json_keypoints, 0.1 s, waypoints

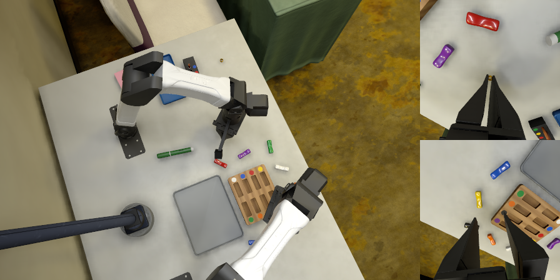R 378 -177 103, 3 -6 -100, -70 71 -6, 45. L 350 140 36, -1 0 -100, -67 74 1, 7. Camera 198 -125 1061, 10 26 -96, 93 -38 0
{"right": {"points": [375.2, -169.5, 222.8, 401.2, -200.2, 105.1, 355.7, -154.0, 101.0]}, "left": {"points": [351.6, 140.6, 156.5, 341.0, 150.4, 36.6, 359.1, 130.2, 36.4]}}

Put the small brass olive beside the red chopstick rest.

{"right": {"points": [369.5, -138.0, 216.7, 399.1, -165.0, 99.5, 348.9, -130.6, 94.8]}, "left": {"points": [350.0, 132.8, 135.6, 340.8, 141.8, 15.7, 356.2, 123.3, 15.5]}}
